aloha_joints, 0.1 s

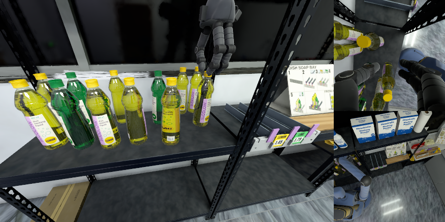R joints 162 15 -122 102 -71 66 -43, 570 -15 298, -2 0 -100, -86 -51 1, 50, tips 0 -37 176, 15 36 178, -15 36 178. Torso joints 265. Base. Head 14 29. Camera 142 19 348, 85 22 -48, 25 -97 0
[2.833, 0.267, -2.135, 1.779, -1.234, 1.154, -0.757, 0.33, 0.000, -0.037, 0.176, 0.015, 0.036, 0.178, -0.015, 0.036, 0.178, 0.265, 0.000, 0.000, 0.000, 0.249, 0.499]

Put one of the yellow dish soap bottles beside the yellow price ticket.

[2.813, 0.217, -2.228, 1.689, -1.212, 1.147, -0.914, 0.33, 0.000, -0.037, 0.176, 0.015, 0.035, 0.178, -0.015, 0.036, 0.178, 0.265, 0.000, 0.000, 0.000, 0.249, 0.499]
